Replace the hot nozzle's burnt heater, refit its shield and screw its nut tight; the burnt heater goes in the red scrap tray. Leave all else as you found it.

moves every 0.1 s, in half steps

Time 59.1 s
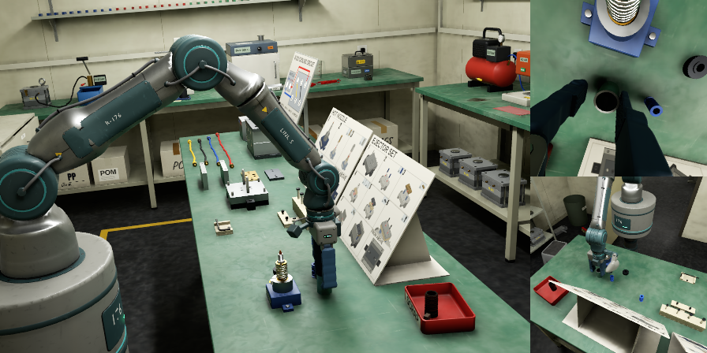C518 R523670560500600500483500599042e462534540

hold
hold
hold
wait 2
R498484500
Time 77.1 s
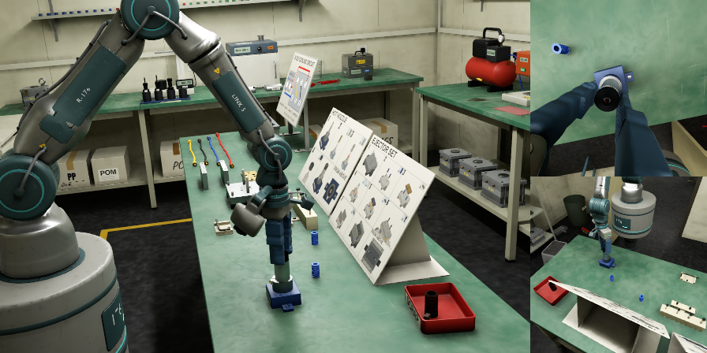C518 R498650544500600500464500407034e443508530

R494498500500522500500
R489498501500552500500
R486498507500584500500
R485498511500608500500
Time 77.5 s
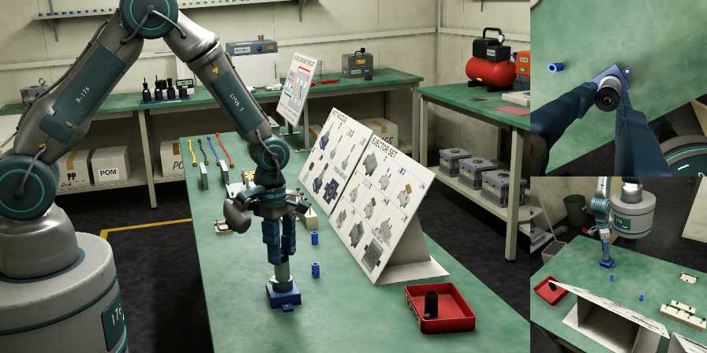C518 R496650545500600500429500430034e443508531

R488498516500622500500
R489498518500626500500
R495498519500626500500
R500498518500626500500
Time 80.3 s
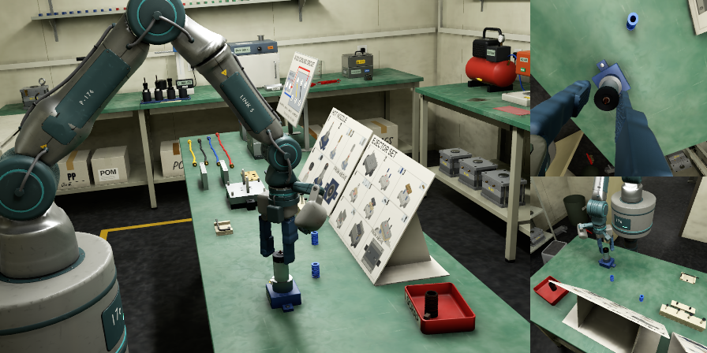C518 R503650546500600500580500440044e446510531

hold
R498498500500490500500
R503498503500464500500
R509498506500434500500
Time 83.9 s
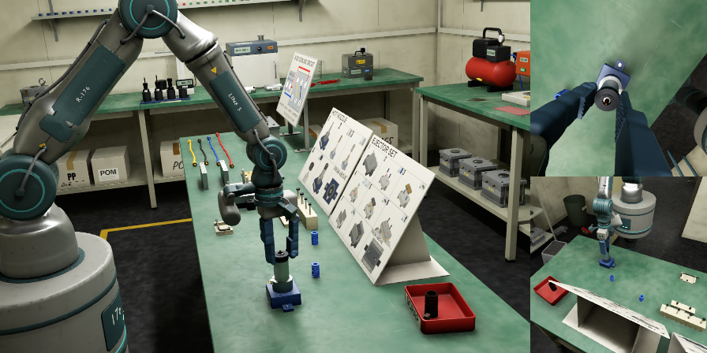C518 R495650548500600500403500477034e442507532

R498496518500628500500
R502496517500628500500
R506496516500626500500
R509496515500626498500
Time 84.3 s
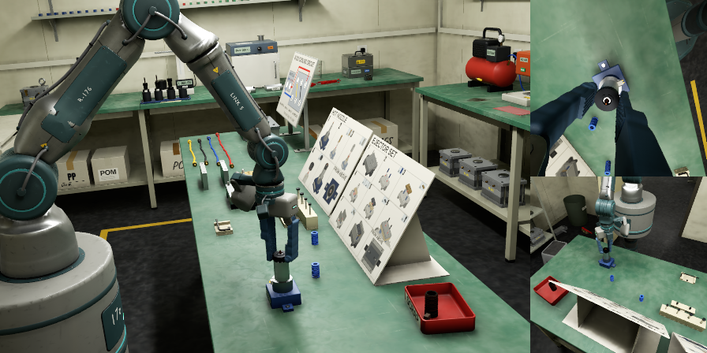C518 R496650551499600499421500561034e443508534

R514496512500626498500
R517496508500626498500
R518496502499626498500
R519496499499626498500
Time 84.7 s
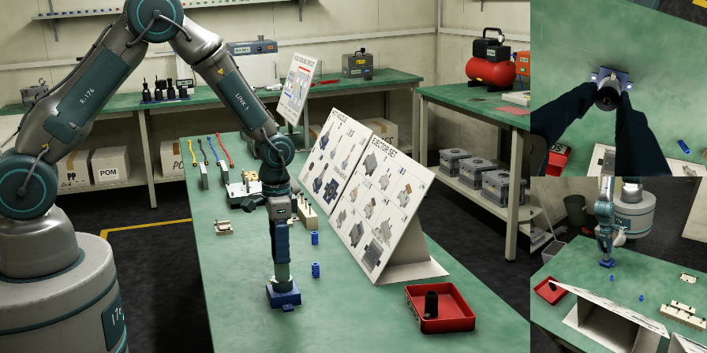C518 R499650553499600500498500600034e444510535

R518496494499626498500
R517496490497626497500
R515496487497626497500
R513496483496626499500
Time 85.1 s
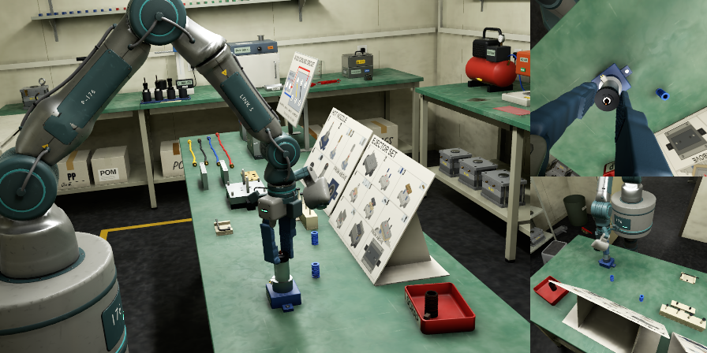C518 R502651552500600501576499565035e446511534

R509496482496626499500
R505496479496626501500
R501496478498626501500
R497496479498622501500
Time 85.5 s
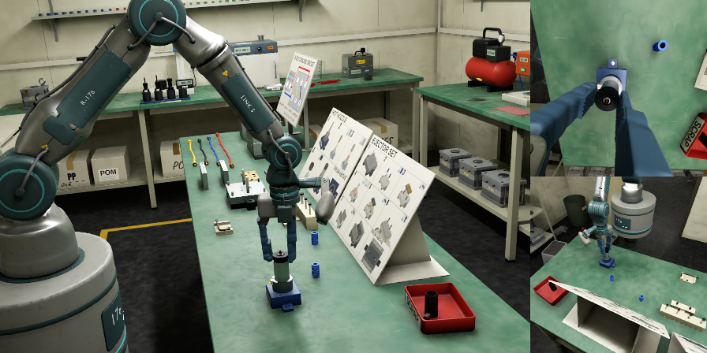C518 R504651548501600501598500482035e446511532

R494496482498604501500
R493496486498576501510
R496496493500542502509
hold
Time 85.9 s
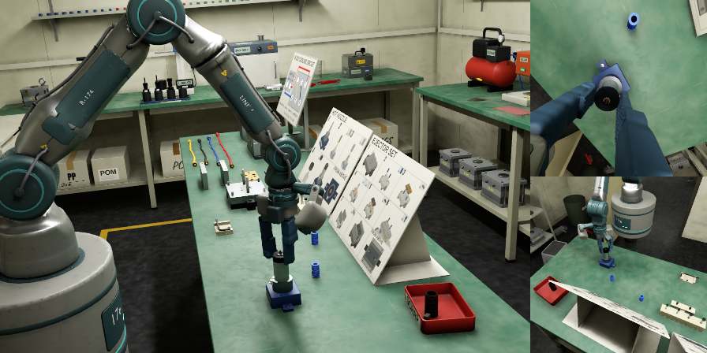C518 R503651546500600500580500440042e446510531

hold
R498498500500490500500
R504498501500464500500
R507498506500432500500
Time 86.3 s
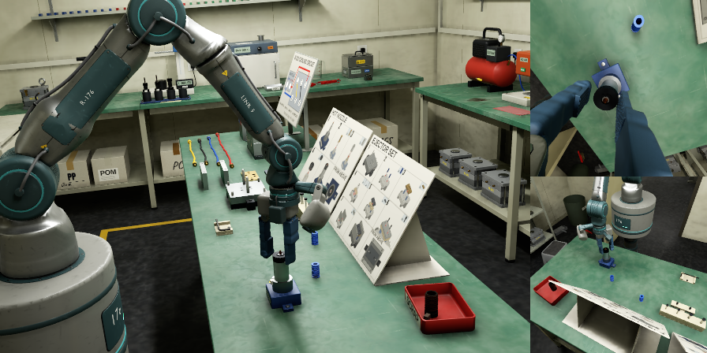C518 R504650546500600500588500453044e446511531

R507498514500402500500
R501498519500382500500
R497496522500374500500
R491496520502374500500
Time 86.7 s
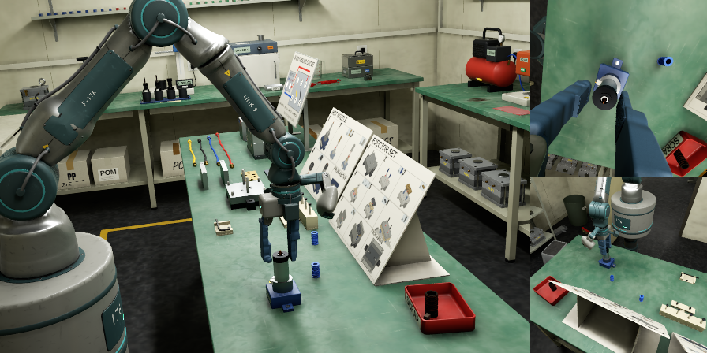C518 R504650550500600499595500532044e446512533

R487498517502374500500
R484498515502374500500
R481498512502374500500
R478496507502374500500
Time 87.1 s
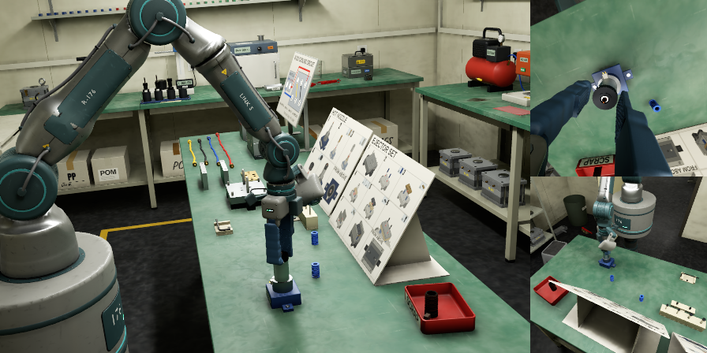C518 R501651553500600500535500594044e445511535

R475498502502374500500
R476496498502374500500
R475498492502374500500
R478498488500374500500
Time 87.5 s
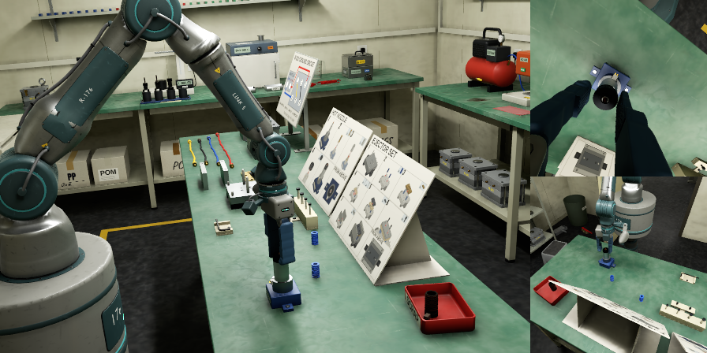C518 R497650553500600500450500586044e443509535

R482498483500374500500
R486496482500372500500
R489498477502372500500
R492498475500374502500
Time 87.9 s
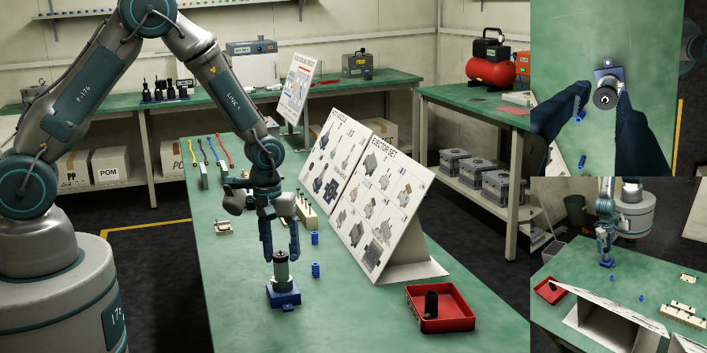C518 R494651549500600501401500515044e442507534

R498498475500374502500
R503498478500374500500
R509498480500374500500
R511498482500380500500
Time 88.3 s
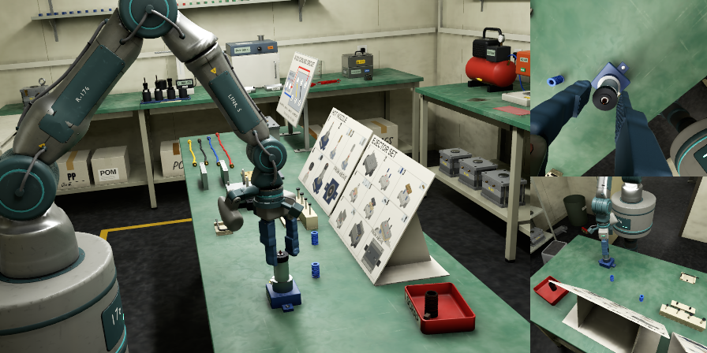C518 R496650545500600500426500433044e443507531

R513498489500396500500
R511498497500422500476
R506496500500458500500
hold
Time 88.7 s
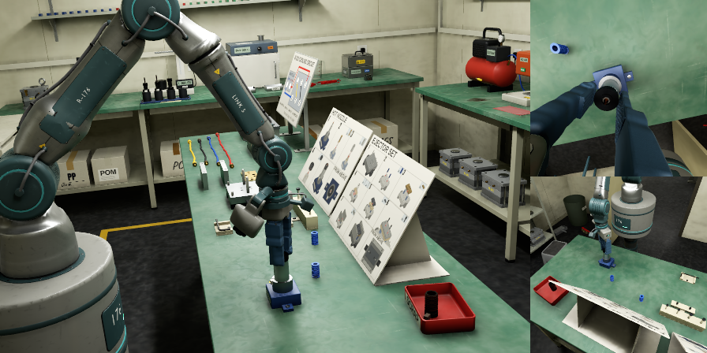C518 R498651544500600500463500407035e444508530

hold
hold
hold
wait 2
R494498500500530500500
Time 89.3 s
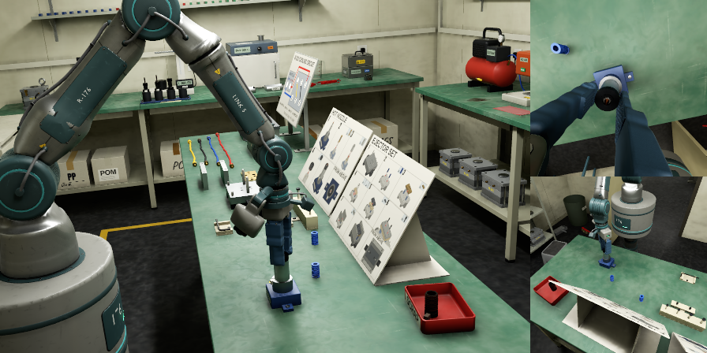C518 R498651545500600500462500407034e444508531

R489498501500562500500
R486498507500594500500
R487498511500612500500
R488498514500622500500
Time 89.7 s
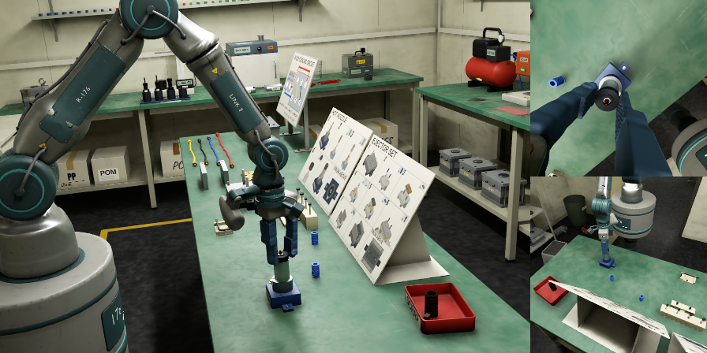C518 R496651546500600500412500452034e443508532

R492498517500624500500
R496498517500624500500
R500498516500624498500
R504498516500624498500
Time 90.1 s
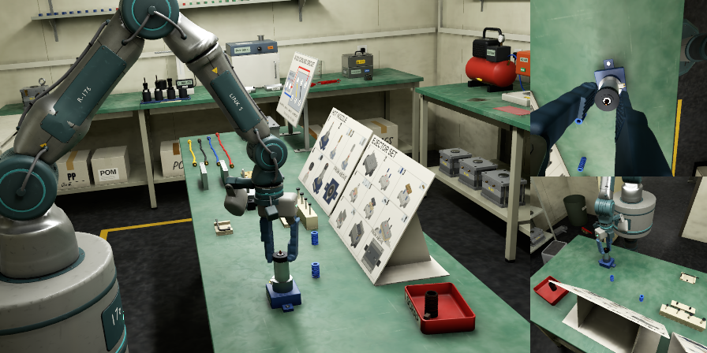C518 R495651550499600500407500536034e443508534

R509498515500624498500
R514498512500624498500
R516498510499624498500
R517498504499624498500
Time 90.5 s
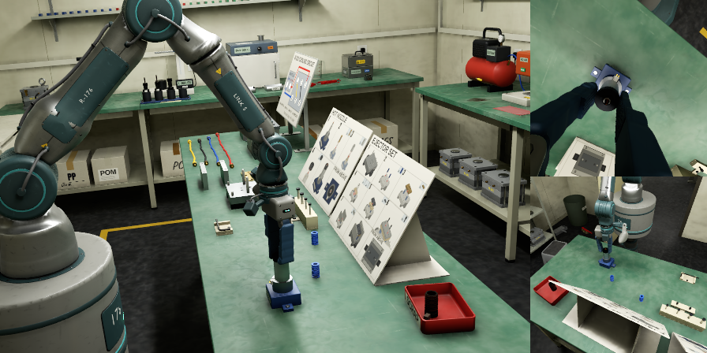C518 R498651553499600500468499595034e444509535

R518498500499624498500
R519498497499624498500
R518498492497624497500
R517498488496624499500
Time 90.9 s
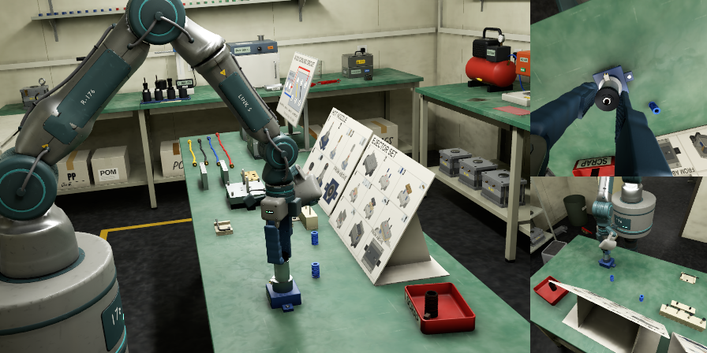C518 R501651552500600501552499585034e445511535

R514496485496622499500
R510496484498614500500
R508496483498604500500
R504496483498590500500
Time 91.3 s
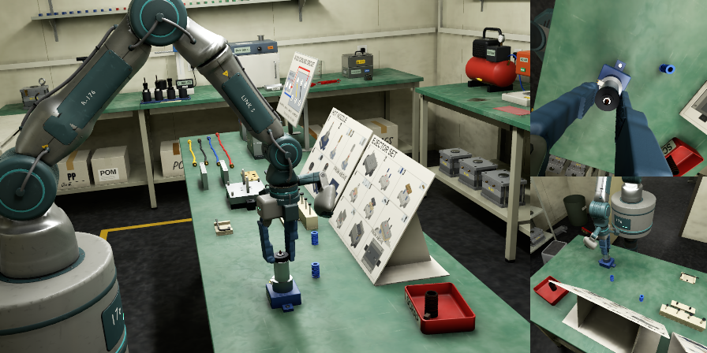C518 R503651550500600501597500524034e446511533

R502496484498578500500
R499496485498568500500
R499498489498564501500
R496498491500560502500
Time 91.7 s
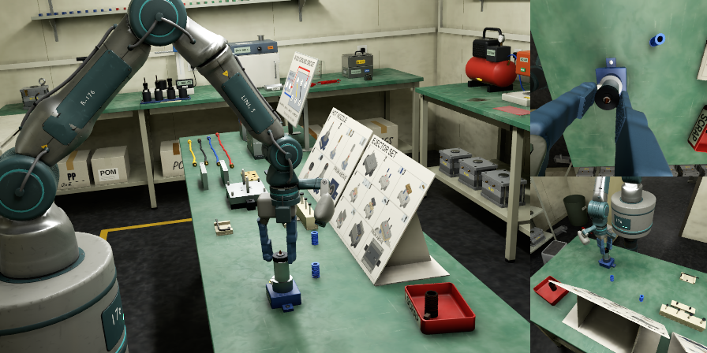C518 R504651547500600500598500479035e446511532

R496498491500558500500
R496498491500554500500
R496498491500554502500
R496498493500550502500
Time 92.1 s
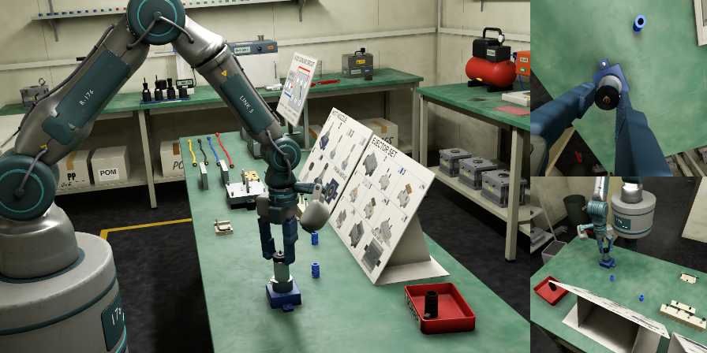C518 R503651546501600500584499446035e446511531

R495498495500542502500
R497498497500526502500
hold
hold
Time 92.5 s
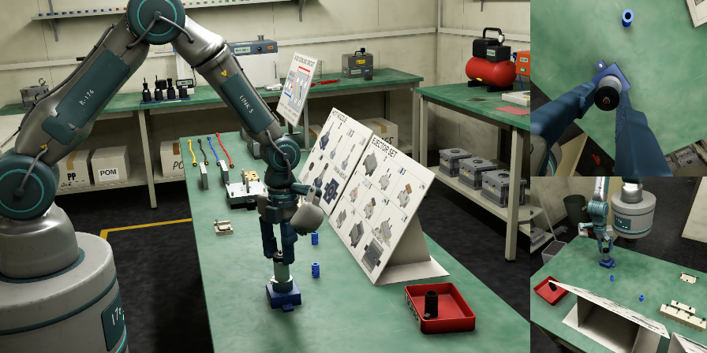C518 R503651546501600499575499434035e446510531

hold
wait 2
R499498498502502500514
hold
hold
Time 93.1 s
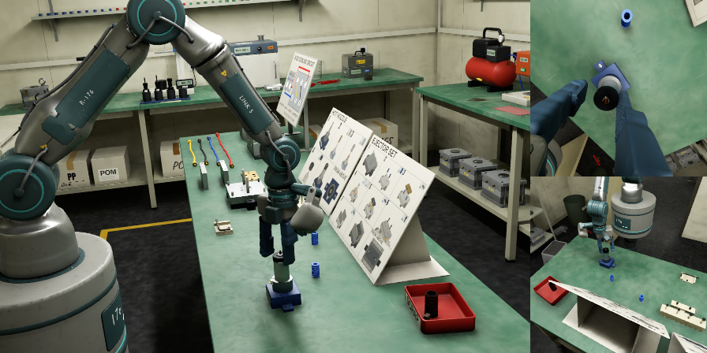C518 R503651545501600500575499433049e446510531

hold
R499492498
R501482496
R501462496
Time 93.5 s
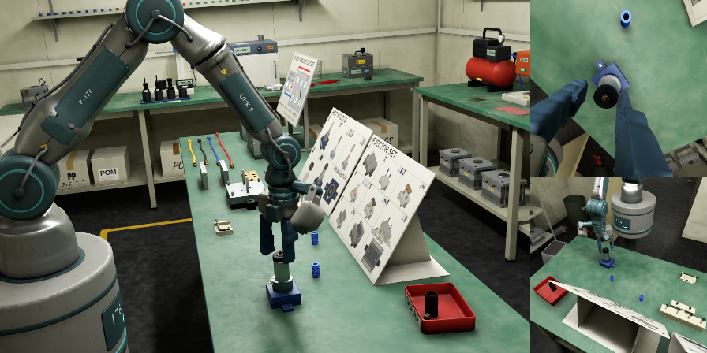C518 R503649545500600500575500433049e445510531

R499436496
R489416495
R473406491
R453414488500500502521
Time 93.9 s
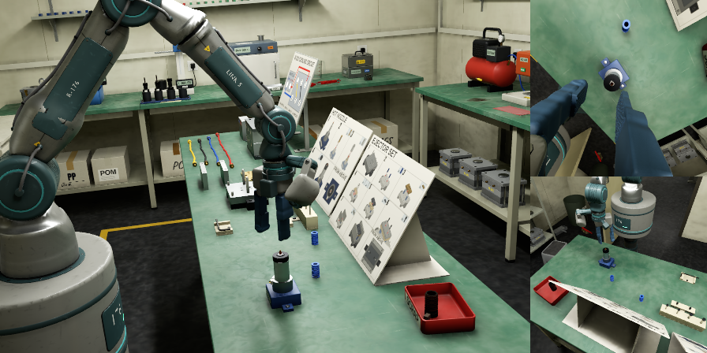C518 R500632544501600500575500433049e436501528

R440432485
R438452485
R444466486
R458474487
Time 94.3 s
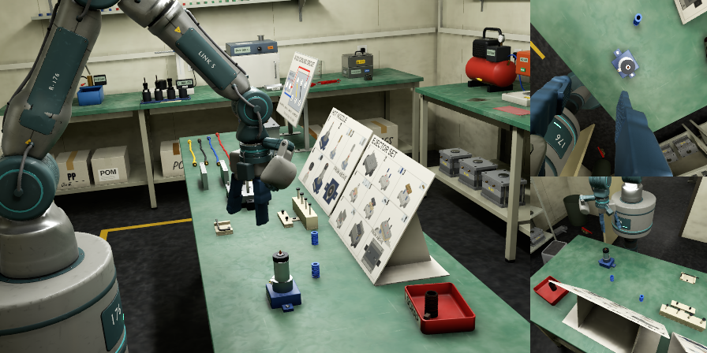C518 R488623541500600500575500433070e423493525

R471484491
R484490496
R492496498
hold
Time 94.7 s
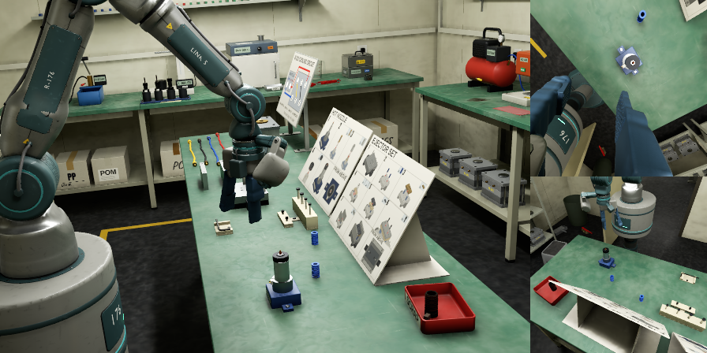C518 R486622541500600500575500433070e419491524

hold
hold
hold
hold
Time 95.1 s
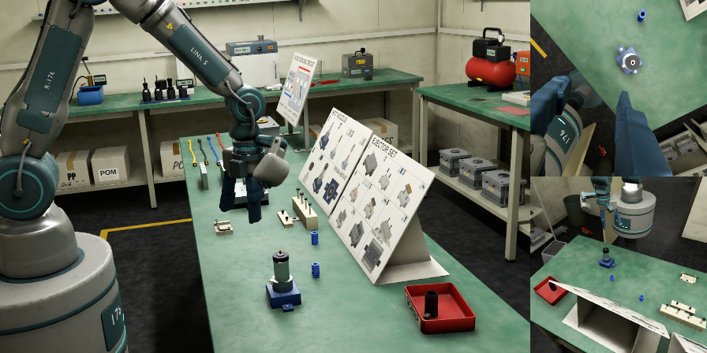C518 R486622541500600500575500433070e419491524

hold
hold
hold
hold
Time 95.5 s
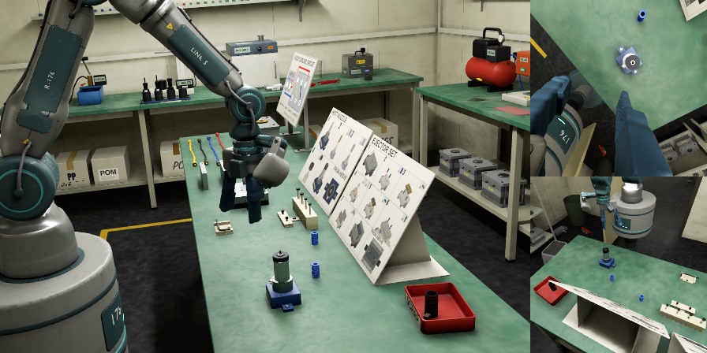C518 R486622541500600500575500433070e419491524

done
